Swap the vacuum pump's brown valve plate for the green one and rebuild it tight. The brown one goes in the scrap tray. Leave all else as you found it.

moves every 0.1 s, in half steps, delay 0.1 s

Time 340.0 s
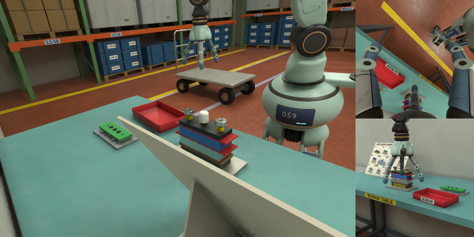C525 R524544485500600499584500445142t500418647i571541647m429541647e598439467

hold
B501498500
B505493500
B510487500
B515480500
B519475500
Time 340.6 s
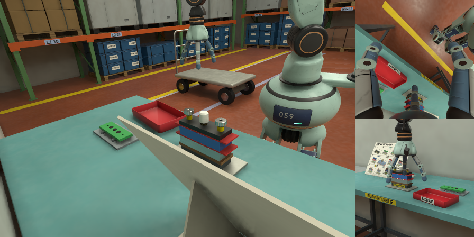C525 R518544485500600499584500445142t500418647i571541647m429541647e591439466

B522470500
B524468500
B526466500
B525466500
B524468500
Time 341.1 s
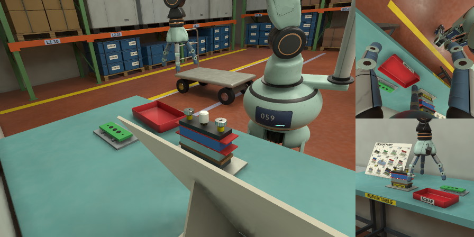C525 R495544483500600499584500445142t500418647i571541647m429541647e569439465

B522471500
B519475500
B515480500
B510486500
B505492500
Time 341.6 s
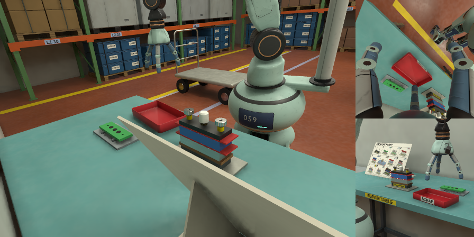C525 R479544483500600499584500445142t500418647i571541647m429541647e554439464

hold
hold
hold
hold
hold
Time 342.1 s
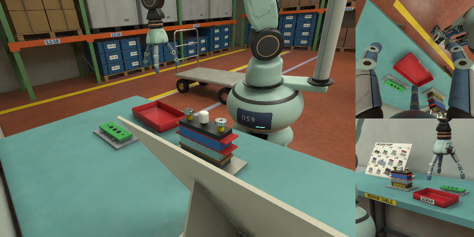C525 R479544483500600499584500445142t500418647i571541647m429541647e553439465

R506500485500514500500t500503501i496498502m504498502
R514498466502532500500t500511504i486492505m514492505
R521498441502552500500t500504500i497498500m503498500
R526498422500570500500t500507499i495497498m505497498
R531498411500582500500t500505501i493496502m507496502
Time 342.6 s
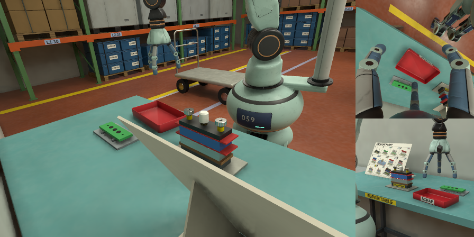C525 R483544471500600500558500418130t500426648i563536649m437536649e558437461

R536496403500590500500t500500499i501501498m499501498
R536496399498592500500t500506498i500500498m500500498
R536496399498592500500t500508498i497498497m503498497
R536496399498594500500t500510499i493496499m507496499
R536496399498594500500t500503501i494496501m506496501
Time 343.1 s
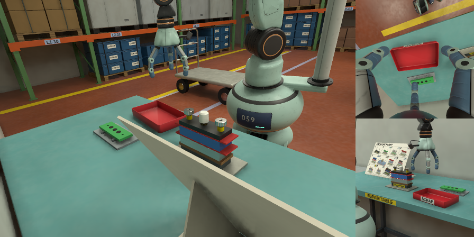C525 R493543444500600501475501403114t500436647i557533647m443533647e567436457

R536498399498592500500t500518500i475486500m525486500
R536498401498592500500t500504500i493496500m507496500
R536496399498594500500t500504499i494497499m505497499
R536496399496592500500t500501499i498499499m502499499
R535496397496594500500t500506499m503498499
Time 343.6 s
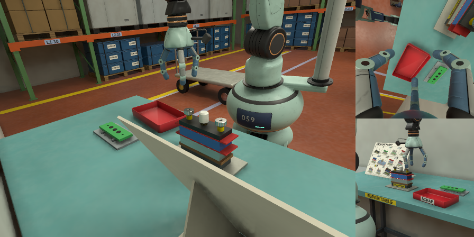C525 R505542414500600501406500465085t500447647i542525647m457525647e569436454

R536496399498592500500t500509500m504498500
R536498399498592500500t500511500i496497500m504498500
R535498397498594500500t500509500i491495500m509495500
R535498397496594500500t500503500i494497499m505497499
R534496399496594500500t500515497i480489494m520488494
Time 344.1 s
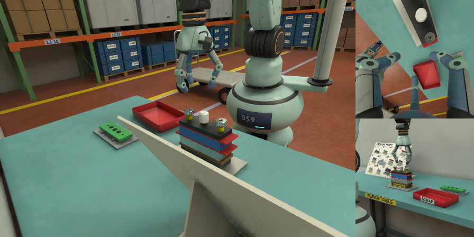C525 R514541389500600501410499543066t500458646i535520647m465520647e566439446

R536498399498592500500t500510500i496497500m504497500
R536502399498590500500t500511500i494496501m506497501
R534506403498588500500t500502502
R530512416498578500500t500503501m503499501
R519518443498554500500t500504500i496498500m504498500
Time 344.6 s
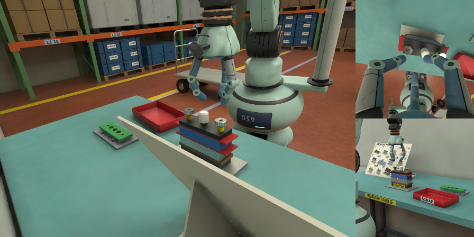C525 R523542363500600501470499595043t500470647i525514646m474515646e562445432

R510522468498530500500t500504499i496498499m504497499
R504516485498514500500t500515494i482490492m517490492
Rt500505498i494497498m506496498
R500500500t500511496i487493494m513492494
Rt500492503i509505504m492505504
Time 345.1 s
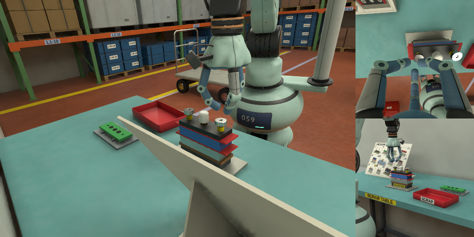C525 R525545358500600500483500599017t500482643i513508642m486508642e561447429

hold
hold
R500500500500502500500
Rt500499501i502501501
hold
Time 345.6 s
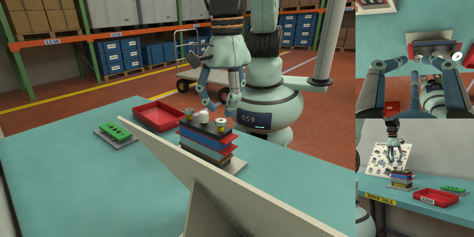C525 R525545358500600500484500599036t500474646i522513646m478513646e561447429

R500502502
R497510506t500505498i494496498m506496498
R494518513t500501500i499500500m499500501
R494528513t500506498i493496497m506496498
R495532511500502500500t500499501i500500501m499501501
R499532506i502501501m499501501
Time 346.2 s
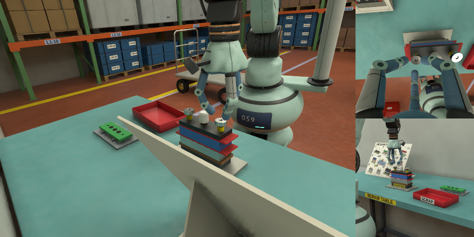C525 R524551361500600500485500599026t500478645i518510645m482511645e560447429

R500526502
R500516500
hold
hold
Rt500505500i496498500m504497500
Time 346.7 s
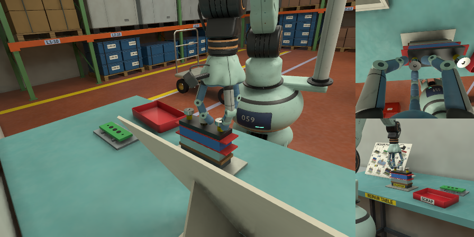C525 R523554361500600500485500599032t500476647i521512646m479512647e560448428

hold
Rt500505500i496498500m505497500
Rt500505500i496497500m501500500
Rt500506497i493496497m508496496
Rt500517491i479488487m522487486
Rt500522487i473484481m529483480
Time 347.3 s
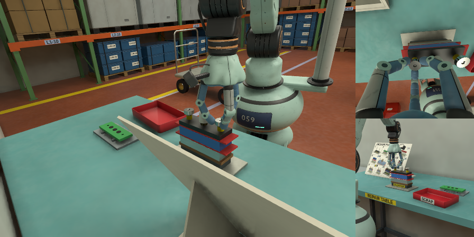C525 R524554361500600500485500599022t500482646i516510646m483510646e560448428

Rm527484482
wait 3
R500496500
hold
hold
R500496500500486500500
R500496500500472500500
R500496500500458500500
R500496502500446498500
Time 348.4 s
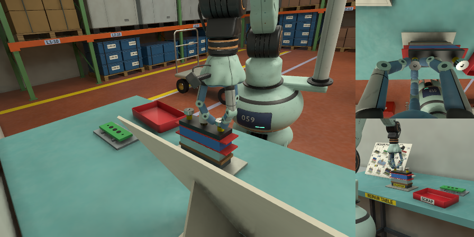C525 R524554361500600500471500596021t500482646i515511646m483508646e560448428

R500496502500430498500i476482482m528487482
R500496500500416500500
R500496500500402500500t500522488i475480481m529487481
R500496500500390500500t500523486i473479478m531486478
R500496500500386500500t500526484i470477475m534484475
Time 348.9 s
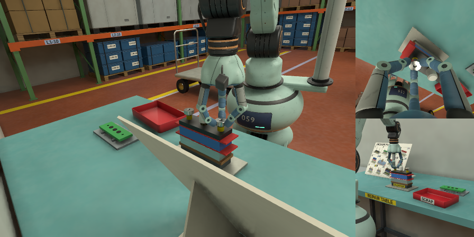C525 R524554361500600500412500548020t500482646i515511646m483508646e560448428

R500496500500388498500t500529482i468476471m536483471
R498496500500386498500t500528482
R498496500500388500500
R500496498500388500500
R500496498500384500500
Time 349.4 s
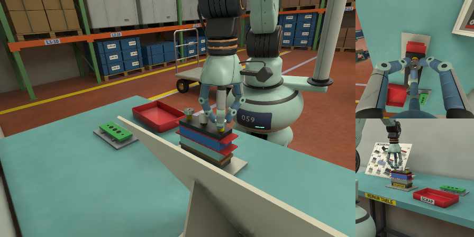C525 R524554362500600500421500438020t500482646i515511646m484508646e560448428

R500496498500386500500
R500496498500386500500
R500496498500386500500i468476471m536484472
R500496498500388500500
R502496498502388500500
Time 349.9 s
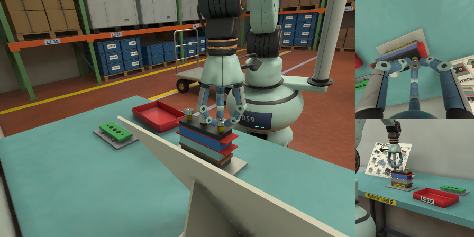C525 R523554362500600500507500400020t500482646i516510646m485508645e560448428

R502496500502386500500
R502496500500386500500
R502496500500386500500
R502496500500386500500
R502496500500386500500
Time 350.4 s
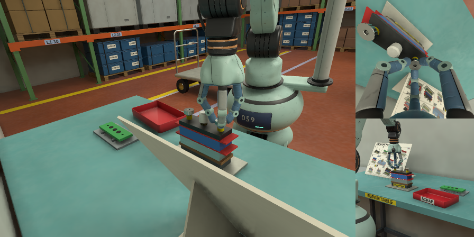C525 R523554361500600500591500459020t500482646i516510646m485508645e560448428

R500496500500388500500
R500496502500388500500t500529482i468476471m534483473
R500496502500386500500
R500496502502394500500t500522487i473482480m527487481
R500492500500434500500t500508496i490493495m510495495
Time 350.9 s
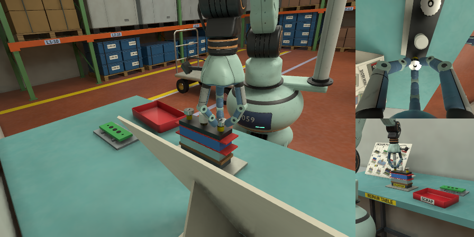C525 R524554361500600500581500559020t500482646i516510646m485509645e560448428

R500490500500480500500t500499500i501500500m499501500
R500484502500522500500t500497500i502501500m498502500
R500480500500552500500t500497500i502501500m498501500
R500488500500584500500
R500498500500608500500t500498500i502501500m497501500
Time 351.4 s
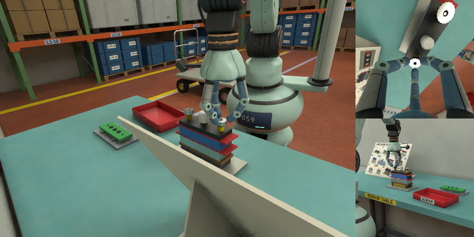C525 R524551361500600500585500552026t500479646i519511646m483510646e560447429

R500502500500616500500t500498500
R500500502500616500500
R500500502500618500500i501500500
R500500500500618500500m499501500
R500502500500618500500
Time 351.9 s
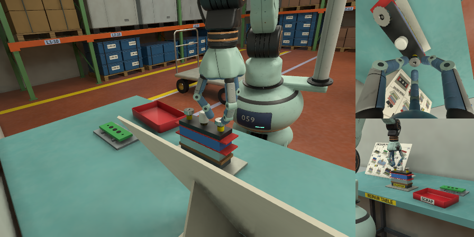C525 R524551361500600500585500448031t500476646i520512646m480511646e560447429

R500500500500616500500
R500500500500618500500
R500500500500618500500
R500500500500618500500
R500500500500618500500
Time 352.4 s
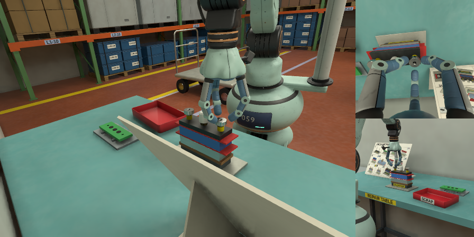C525 R524551361500600500491500400031t500476646i521512646m479512646e560447429

R500500500500620500500
R500500500500618502500
R500500500500620502500
R500500500498618500500
R500500500498616500500
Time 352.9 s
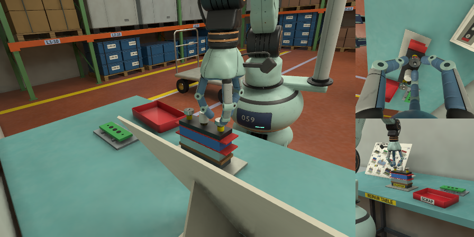C525 R524551361500600500403500475031t500476646i521512646m479512646e560447429

R500500500500620500500
R500500500500618500500
R500500500500620500500
R500500500500618502500
R500502500500614502500
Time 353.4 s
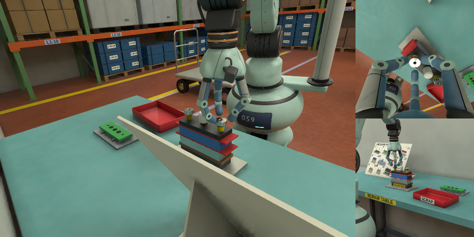C525 R524551361501600500428500569031t500476646i521512646m479512646e560447429

R500510500498594500500t500504499i493496498m506496498
R500520500498568500500t500503500i496498500m503498500
R500514500500538500500t500503501
Rt500503501i502501501m497502501
Rt500504500
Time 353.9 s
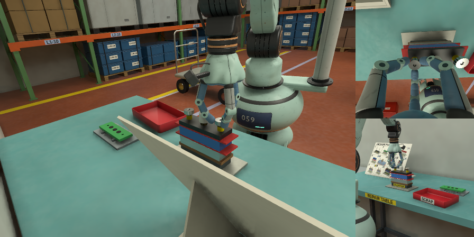C525 R524554361500600500484500599026t500480647i518510647m481511646e560448428

Rt500502499i497498499m502499499
Rt500510495i485491493m515491494
Rt500514493i480489490m519489491
Rt500515492i480489488m518490490
Rt500518491i477488486m521489487
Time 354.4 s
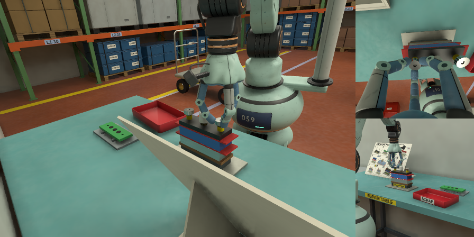C525 R524554361500600500484500599021t500482646i517509646m483509645e560448428

R500500500500492500500t500520489i474486483m525487484
R500500500500450500500
R500498502500406500500
R500498502500384500500t500521488i473484481m527486482
R500500502500382500500t500524486i470482477m530485479
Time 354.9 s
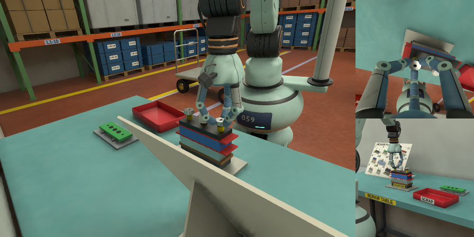C525 R524554361500600500424500565020t500483645i516509646m483509645e560448428

R500498500500382500500t500526484i467481474m533483476
R498498500502380500500t500528483i466481472m534482474
R498498500502380500500
R498498500500380498500
R498498500500382498500
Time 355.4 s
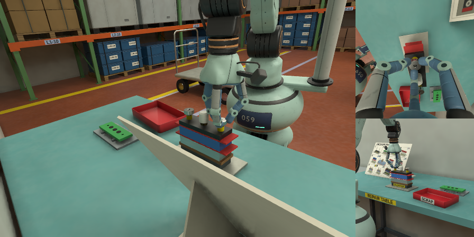C525 R524554362500600500404500470020t500483645i516508645m483508645e560448428

R498498498500382500500
R500498498500380500500
R500498498500382500500
R500498498500382500500
R500498498500382500500
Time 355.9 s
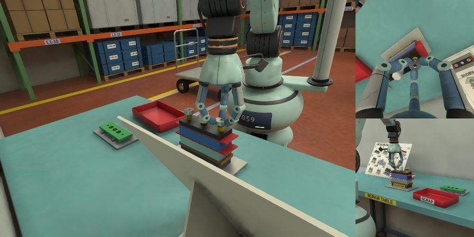C525 R524554362500600500485500401020t500483645i516508645m483508645e560448428

R500498498500382500500
R500498498500380500500
R500498498500382500500
R502498498500382500500
R502498498500382500500t500527483m534484474
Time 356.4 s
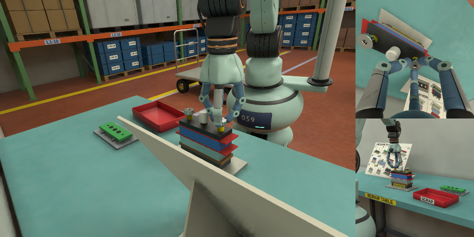C525 R523554362500600500582500443020t500483645i516508645m483508645e560448428

R502498498502380500500
R502498500502382500500
R502498500500382500500
R502498500500382498500
R502498500500390498500t500521488i473485481m527487482
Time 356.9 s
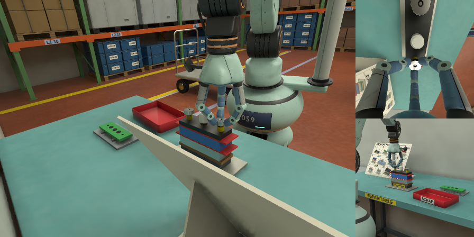C525 R523554361500600500587500550020t500483645i516508645m484508645e560448428

R502496500500432500500t500508496i490494495m510495495
R502492502500478500500t500499500i501500500m499500500
R502486502500522500500t500497500i502501500m497501500
R500482500500554500500
R500486500500584500500m499501500
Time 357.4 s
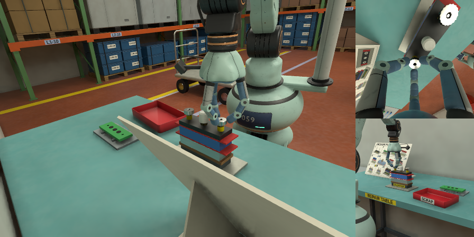C525 R524551361501600500581500559025t500480646i519509646m481509645e560447429

R500496500500606502500t500498500i501502500
R500500500500616502500t500497501i502502501m499502501
R500502500500618500500t500497501i502502501
R500502500500618500500m498502501
R500500500500618500500i501501500
